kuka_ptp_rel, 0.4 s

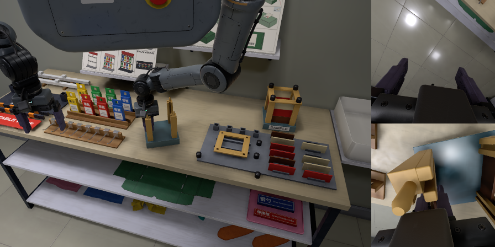R joints 14 1 -46 63 -30 -69 69, 359 12 852, 0 0 -100, 7 -100 0, 17. L joints 47 82 -104 139 -49 -43 130, 150 320 1050, 0 0 -100, 0 -100 0, 94. Torso joints 687. Base. Camera -544 -45 1555, 79 -9 -61, -12 -99 -1

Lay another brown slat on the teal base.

R: PTP_REL {A1 -6.49, A2 -1.57, A3 10.38, A4 16.82, A5 -8.53, A6 -15.46, A7 0.44}
R: GRIP(19.8)
L: PTP_REL {A1 0.02, A2 0.05, A3 0.01, A4 -0.01, A5 0.00, A6 0.04, A7 -0.04}
